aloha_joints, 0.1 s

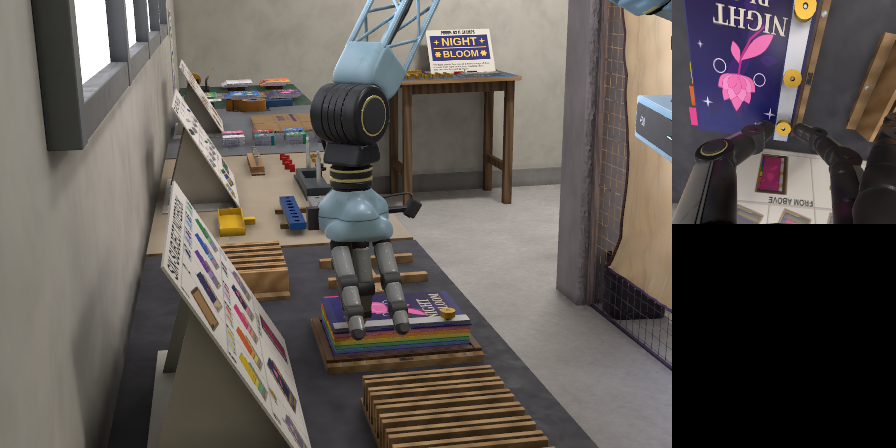R joints -16 55 25 91 -31 41 -54, 668 404 86, -1 0 -100, -35 94 1, 25, tips 0 -26 176, 30 125 157, 0 23 178, -30 125 157. Torso joints 588. Camera 561 1594 526, 11 -96 -26, -99 -10 -2
[-0.284, 0.954, 0.441, 1.594, -0.545, 0.722, -0.949, 0.16, 0.000, -0.026, 0.176, 0.030, 0.125, 0.157, 0.000, 0.023, 0.178, -0.030, 0.125, 0.157, 0.588]

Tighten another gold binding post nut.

[-0.223, 0.985, 0.536, 1.591, -0.661, 0.758, -1.315, 0.16, 0.000, -0.025, 0.176, 0.030, 0.124, 0.157, 0.000, 0.023, 0.179, -0.030, 0.124, 0.157, 0.588]
